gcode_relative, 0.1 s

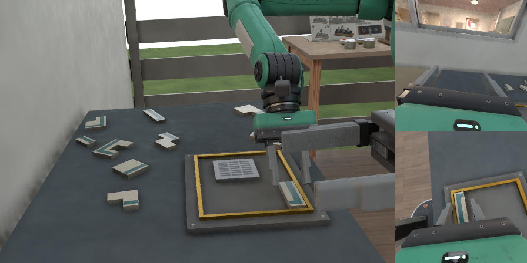R 407 121 53, -4 57 -82, 100 6 0, 45. L 460 475 256, 100 4 -7, 4 -100 -7, 110. Base. Camera 539 797 414, 4 -93 -36, -100 -3 -5

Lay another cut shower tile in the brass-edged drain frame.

T1 G91 G1 X12.3 Y-1.1 Z2.3 A0.4 B-0.2 C-2.9 S44.5
